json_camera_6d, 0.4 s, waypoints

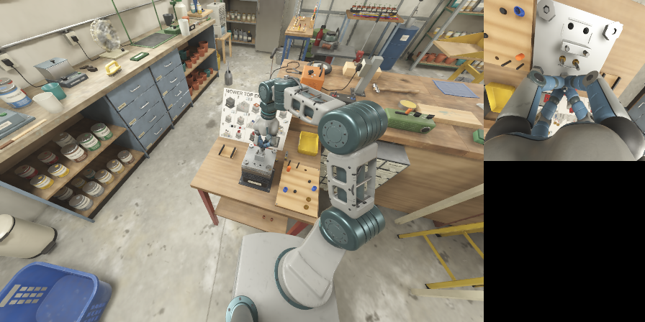R 101 -81 751, 0 60 80, -66 -60 45, 3, tips 0 -11 155, 12 0 156, 0 11 157, -11 0 156. Base. Camera 747, 0 -60 -80
{"arm": {"position": [0.101, -0.081, 0.751], "rotation": [-0.750, 0.527, -0.400, -0.661, -0.601, 0.449], "gripper": 0.003, "thumb": [0.000, -0.011, 0.155], "index": [0.012, 0.000, 0.156], "middle": [0.000, 0.011, 0.157], "ring": [-0.011, 0.000, 0.156]}, "base": [0.000, 0.000, 0.000]}

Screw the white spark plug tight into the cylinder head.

{"arm": {"position": [0.100, -0.081, 0.749], "rotation": [-0.977, -0.170, 0.129, 0.213, -0.779, 0.590], "gripper": 0.000, "thumb": [0.000, 0.021, 0.129], "index": [-0.035, 0.000, 0.109], "middle": [0.000, -0.037, 0.109], "ring": [0.036, 0.000, 0.109]}, "base": [0.000, 0.000, 0.000]}
